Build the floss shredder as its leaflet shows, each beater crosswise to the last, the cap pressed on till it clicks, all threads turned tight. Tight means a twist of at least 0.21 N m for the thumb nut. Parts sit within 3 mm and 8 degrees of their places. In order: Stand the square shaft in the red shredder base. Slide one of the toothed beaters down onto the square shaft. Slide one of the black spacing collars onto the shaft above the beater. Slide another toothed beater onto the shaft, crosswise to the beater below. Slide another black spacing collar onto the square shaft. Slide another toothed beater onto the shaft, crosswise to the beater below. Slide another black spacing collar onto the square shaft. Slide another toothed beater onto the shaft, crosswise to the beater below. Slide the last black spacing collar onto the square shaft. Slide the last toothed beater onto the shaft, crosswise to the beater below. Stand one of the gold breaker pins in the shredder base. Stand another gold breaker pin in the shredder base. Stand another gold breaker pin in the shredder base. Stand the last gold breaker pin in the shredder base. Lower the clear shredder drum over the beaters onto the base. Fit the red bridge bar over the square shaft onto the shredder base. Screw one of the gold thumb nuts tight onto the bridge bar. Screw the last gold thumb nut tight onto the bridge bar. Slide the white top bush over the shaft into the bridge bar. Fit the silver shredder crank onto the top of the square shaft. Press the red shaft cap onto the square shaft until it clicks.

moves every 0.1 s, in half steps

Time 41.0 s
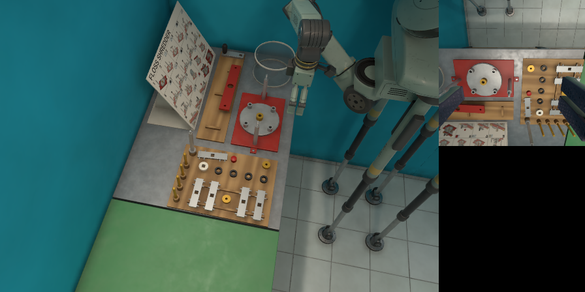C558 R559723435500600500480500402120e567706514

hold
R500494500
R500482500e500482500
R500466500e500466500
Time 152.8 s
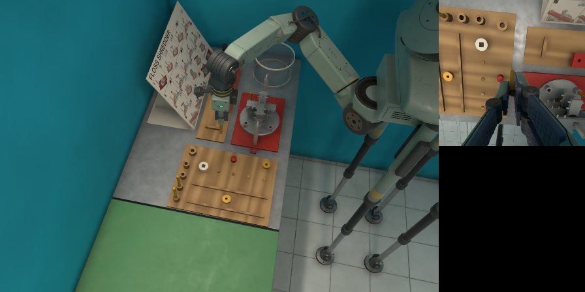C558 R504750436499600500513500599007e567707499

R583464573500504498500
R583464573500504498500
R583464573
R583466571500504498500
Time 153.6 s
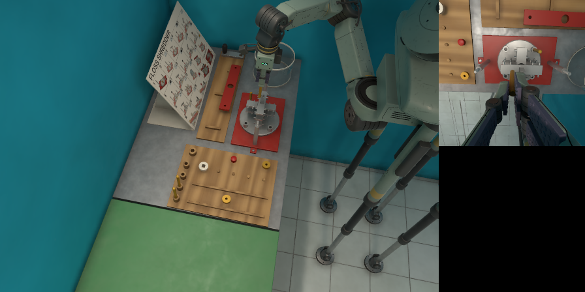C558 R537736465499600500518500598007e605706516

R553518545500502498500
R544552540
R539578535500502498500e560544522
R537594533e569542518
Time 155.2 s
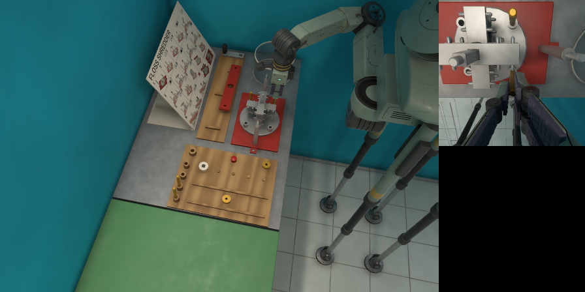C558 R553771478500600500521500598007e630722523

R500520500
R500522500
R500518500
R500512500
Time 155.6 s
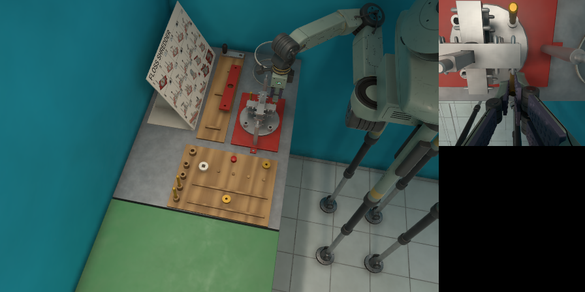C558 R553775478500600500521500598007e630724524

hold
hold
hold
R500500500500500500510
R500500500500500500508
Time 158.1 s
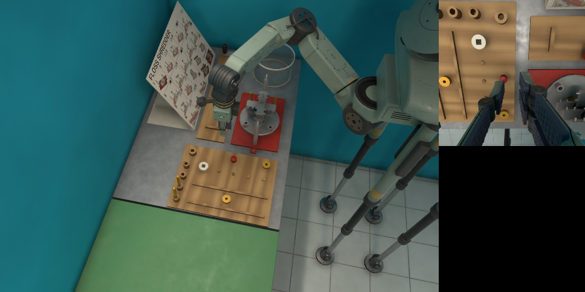C558 R502761430501600501521499598021e562710496

R420522425
R418522425
R423520426498500502504
R421522427
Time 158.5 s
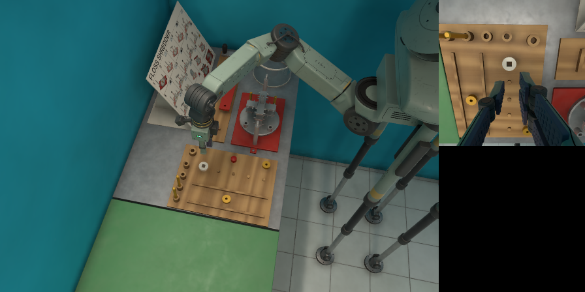C558 R486765414501600500521500598021e547713479

R421522427500500502505
R421522427
R430518435
R442518446
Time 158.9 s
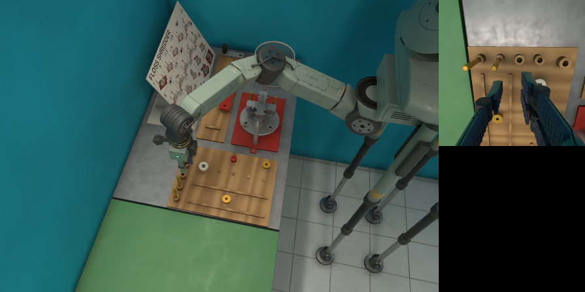C558 R470769399501600500520500598026e537718459

R461512467
R484506486
hold
hold
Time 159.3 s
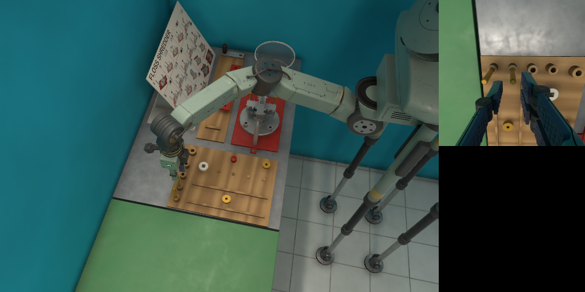C558 R465770395500600500521500598026e534720452

hold
R498520500
R498538500
R500542502500502500500
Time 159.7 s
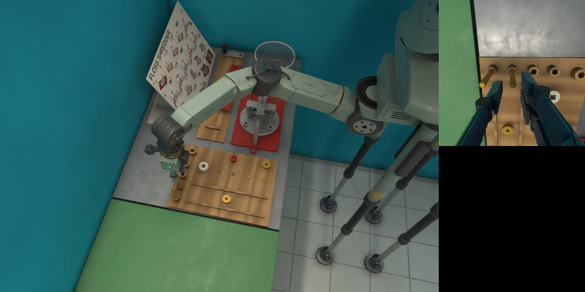C558 R465774395500600500521500598026e534721453

R500530502
R502520502
R500514498
R500506498
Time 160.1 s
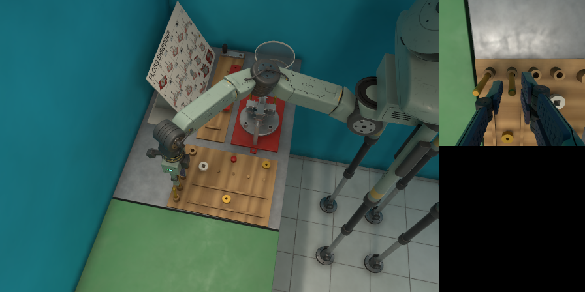C558 R465779395500600500521500598026e534723454

hold
R500500502500500500474
hold
R500500500
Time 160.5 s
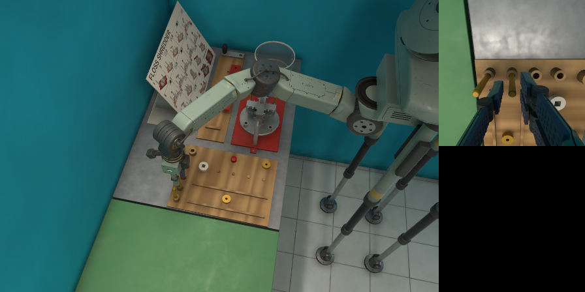C558 R465779395500600500521500598021e534724454

hold
hold
hold
hold
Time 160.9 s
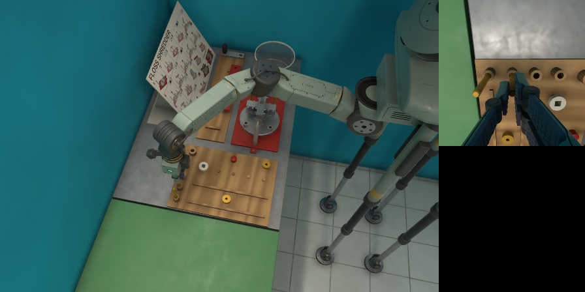C558 R465780395500600500521500598007e534724454

hold
hold
hold
R500482500
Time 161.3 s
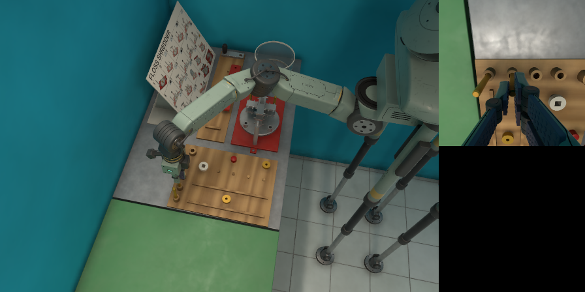C558 R465779395500600500521500598007e534724454

R500462502
R505444505
R512438512
R529450532
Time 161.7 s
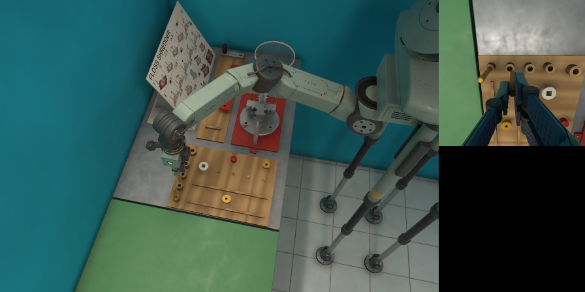C558 R467768397499600500521500598007e535719454

R548468554
R565482573
R572488580
R577492584
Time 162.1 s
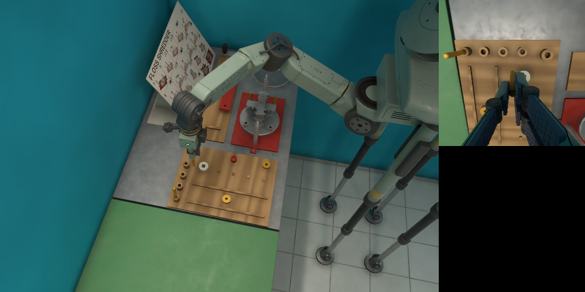C558 R480765411499600500521500598007e543713472

R577494584
R577492586e564494592
R577492586500498498500
R577492586
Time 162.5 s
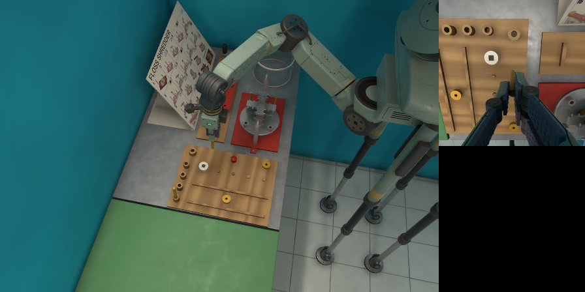C558 R496763429499600500521500598007e557711492

R577492586
R577492586
R577492584
R577492584
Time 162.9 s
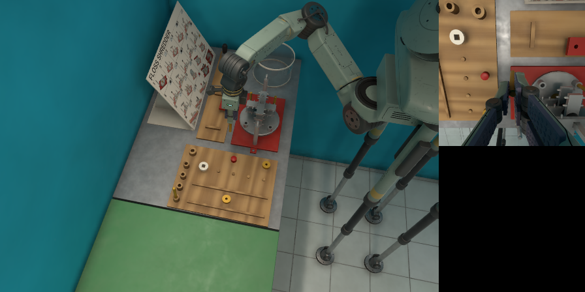C558 R512761446499600500520500598007e575711506

R577494584
R565504571
R551516555
R529534532
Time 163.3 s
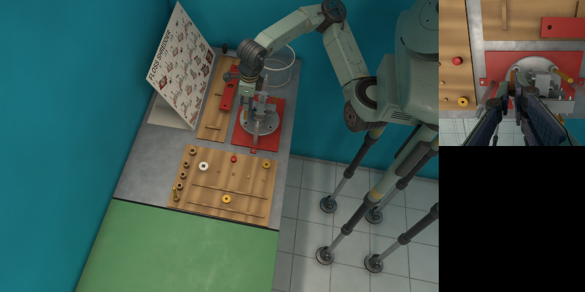C558 R524763459499600500520500598007e592713516

R514544514
R505534505
R500512502
hold
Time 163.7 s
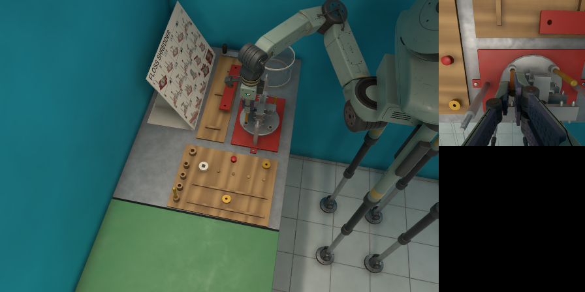C558 R525768460500600500521500598007e594716518

hold
R500508500
R500516500498500500500
R500520500
R500518500
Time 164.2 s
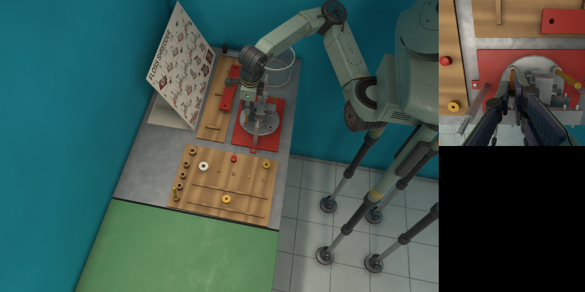C558 R525771460500600499521501598007e594717519

R500520500
R500524500
R500520500e499514504
R500512500e499514504
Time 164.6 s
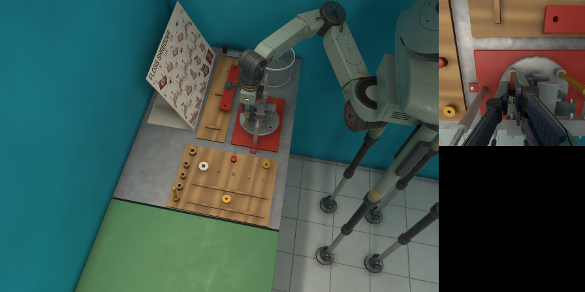C558 R525776460500600499521501598007e594720519

R500506500
hold
hold
R500502500500500500510
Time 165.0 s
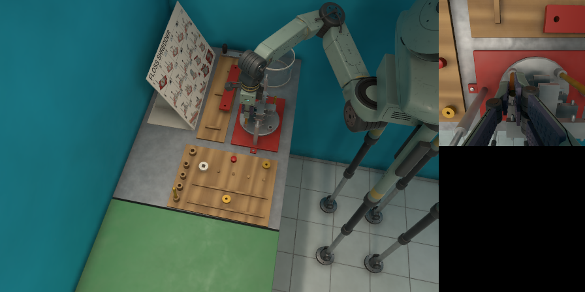C558 R525776460499600499521501598007e594721519

R500502500500500500508
hold
hold
R500484500
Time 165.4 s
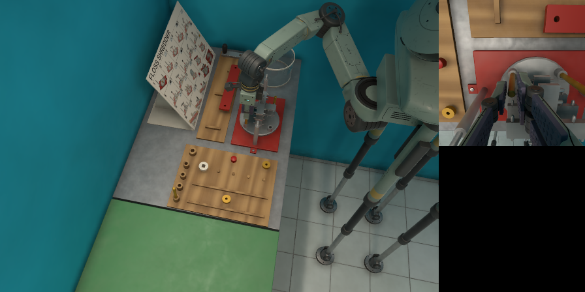C558 R525776460500600499521501598015e594721519

R500450498
R490434487
R475448469
R458474448500500500503
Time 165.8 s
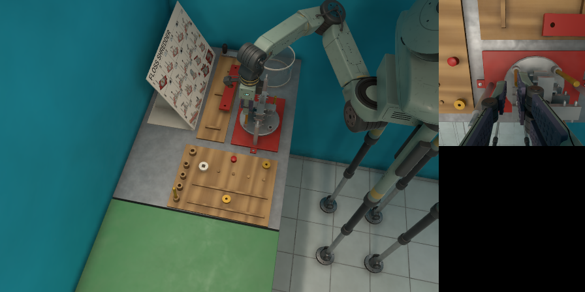C558 R523766458499600499521501598015e591715517

R441492426
R429504413500500500504
R426508410
R424508408
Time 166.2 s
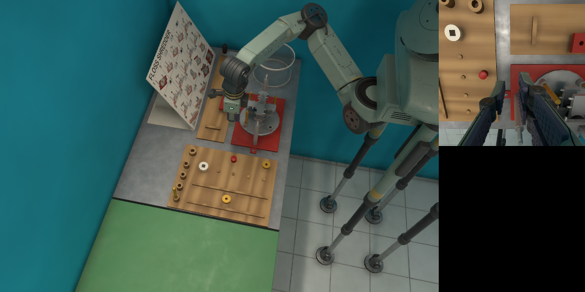C558 R509766441500600499520501598019e572712506

R426508410
R426508408
R426510408
R426508410500500502504
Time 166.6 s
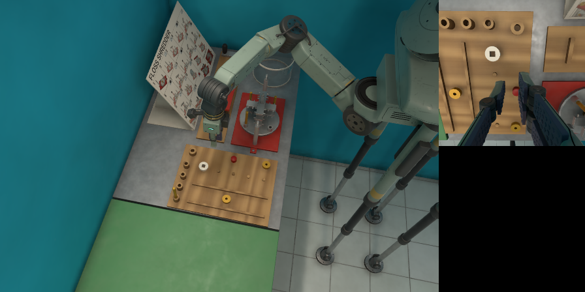C558 R494767422500600499521500598019e554712489

R426508410
R424510406500500502505
R424510408
R426510410
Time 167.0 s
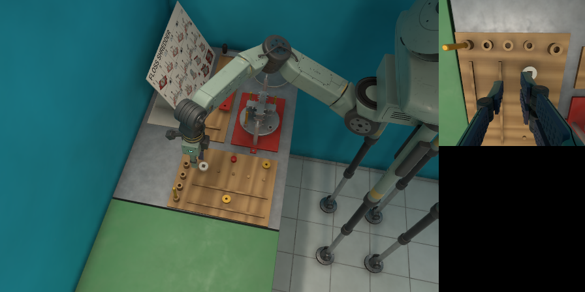C558 R479769403501600500521500598024e541715469

R424508408
R431508417
R444508433
R463506457500502502503
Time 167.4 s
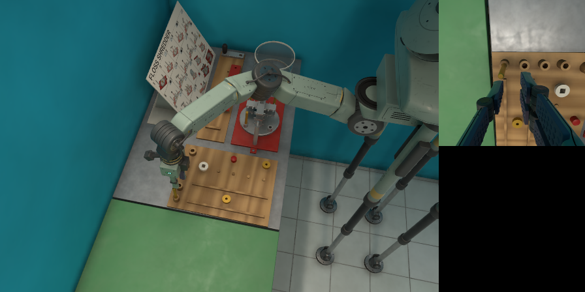C558 R465770387501600500521500598024e533720444

R483504480
hold
hold
hold
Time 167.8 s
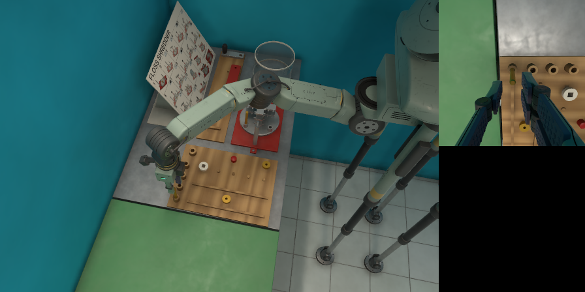C558 R463771384500600500521500598027e533721440

hold
hold
hold
R500518500
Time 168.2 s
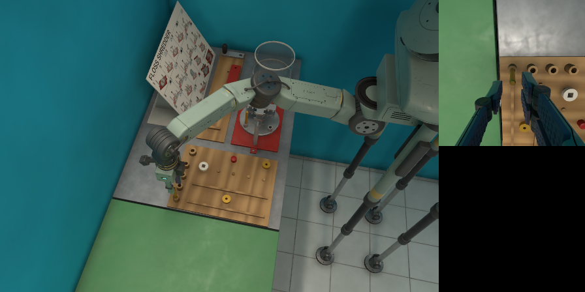C558 R463771384500600500521500598027e533721440

R500536500
R500540500
R500530500
R502520500
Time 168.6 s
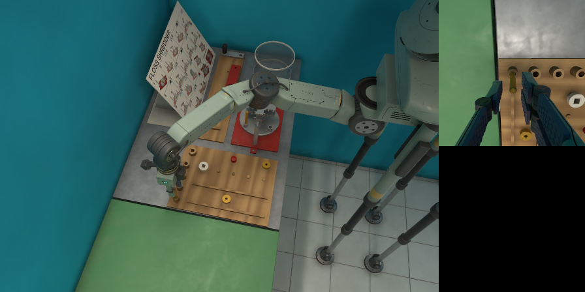C558 R463778384500600500521500598027e532724442

R500514500
hold
hold
hold
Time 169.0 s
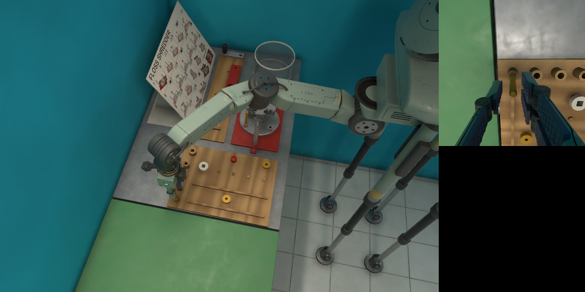C558 R463779384500600500521500598027e532725442

R500500500500498500473
hold
hold
hold
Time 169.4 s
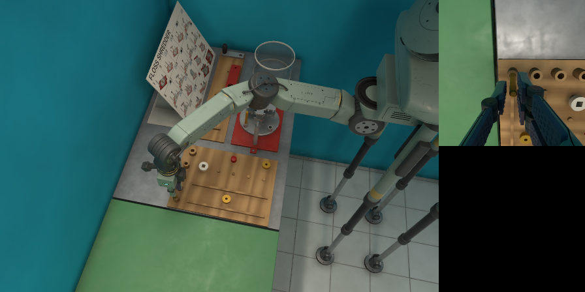C558 R463779384500600500520500598011e532725442

hold
hold
hold
hold
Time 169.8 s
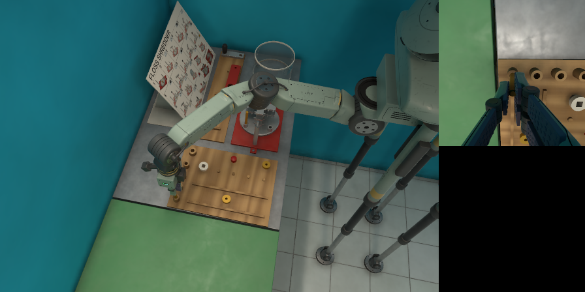C558 R463779384500600500521500598007e532725442

hold
hold
R500482500
R502462502
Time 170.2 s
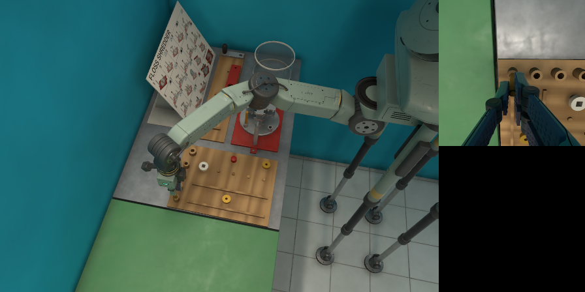C558 R463779384500600500521500598007e532724442

R507438505
R516430514
R537438533
R560450552
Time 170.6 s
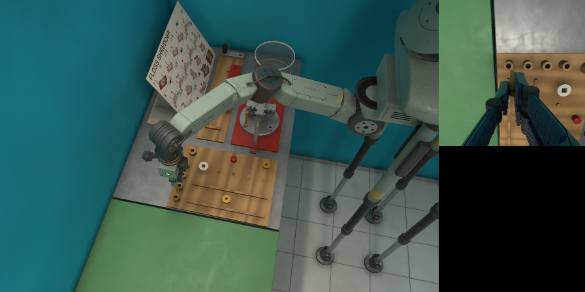C558 R466766387499600500521500598007e534718446

R577460568
R583464571
R587466572
R587466572e552476595
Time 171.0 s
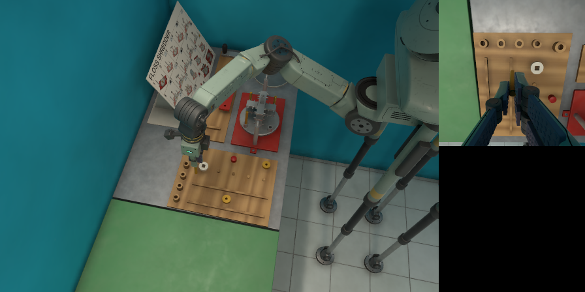C558 R483758401499600500521500598007e543709468

R588466574e548496592
R586466574e547510588
R586466576e557504587
R586466574
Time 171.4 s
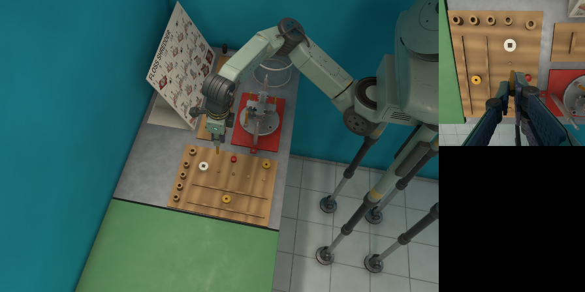C558 R501751416499600500521500598007e554709487

R585464572
R587466572
R588466574
R588466574
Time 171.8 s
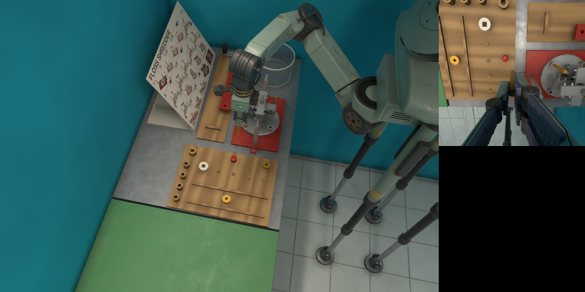C558 R519744431499600500521500598007e571707502

R581468569
R572476562e579500545
R562502554e571510540
R555532547e560528540
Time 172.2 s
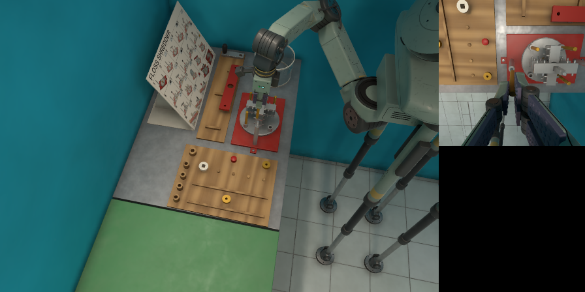C558 R534740444499600500521500598007e587707511

R551564545e557548544
R551582545
R548590541e570548538
R541584534e565542529
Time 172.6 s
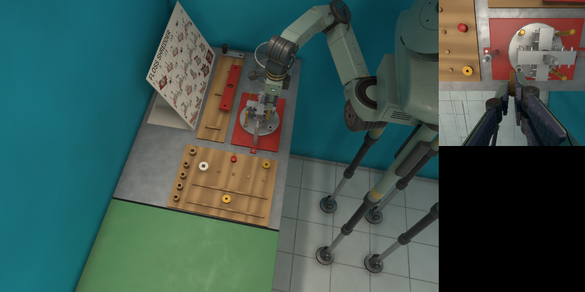C558 R544755453499600500521500598007e600718520

R528576522e541540520
R511562508e516532512
R502536502
R500514500
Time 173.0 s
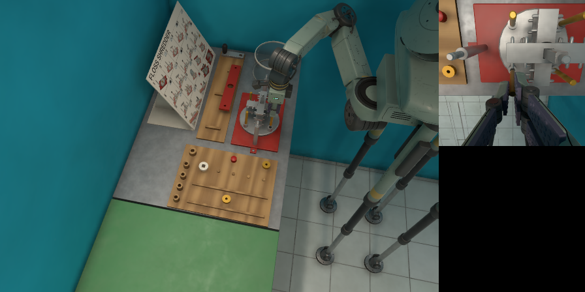C558 R548768456500600500520500598007e606724523

hold
hold
R500506500
R500514500
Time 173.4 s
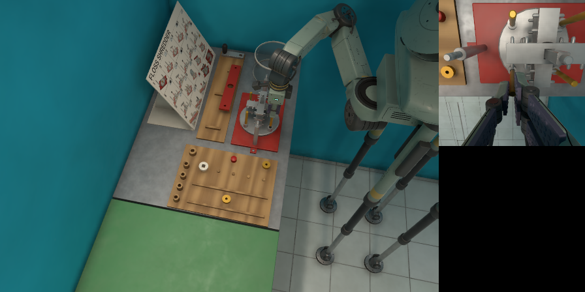C558 R548769456500600500520500598007e606724523

R500520500
R500520500
R500522500
R500522500
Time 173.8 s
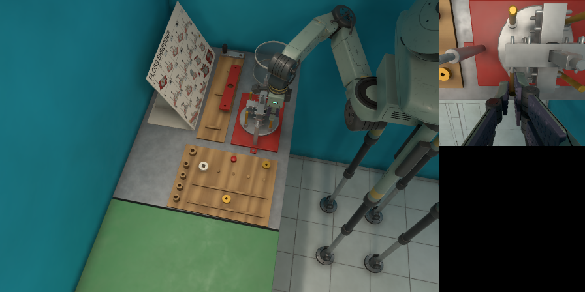C558 R548774456500600500521500598007e606726524

R500518500
R500510500
R500504500
R500502500
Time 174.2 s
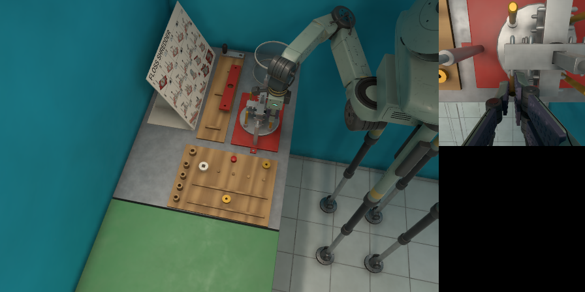C558 R548776456500600500521500598007e606727524

hold
hold
R500500500500500500510
R500500500500500500508
hold
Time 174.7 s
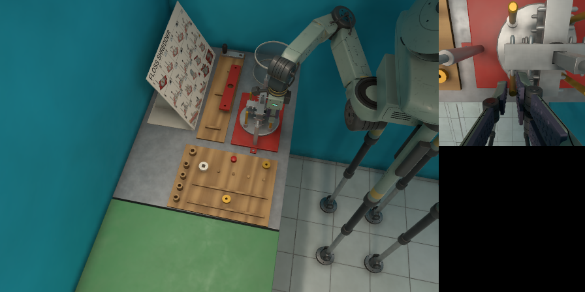C558 R548776456500600500521500598015e606727524

hold
R500482500
R500450500
R500426512500496500500
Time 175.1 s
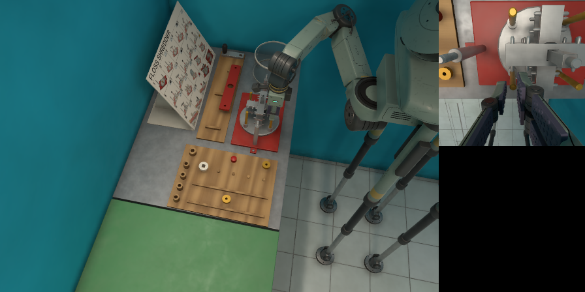C558 R548769456500600500520500598015e606725523

R498416531500492500500e533448489
R497426547500486498500e542458494
R496444559500484500500e542480498
R495468574500480500500e554484498
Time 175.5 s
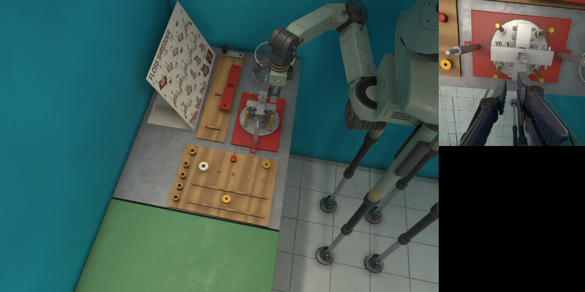C558 R547756466499600500511500599015e613718522

R495492588500476500500e561492499
R494504600500472500503e561498499
R494510608500470500503e555506500
R494512608502470500500e548500497
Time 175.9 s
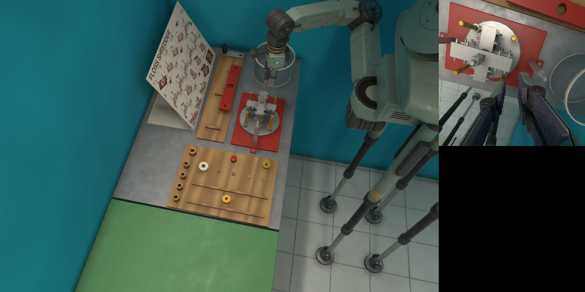C558 R546756487500600499491501600018e625718522

R495512606502470500500e538500496
R493512606502470500500e524510500
R493514606502470500500e520510501
R493518606502468502500e516502498
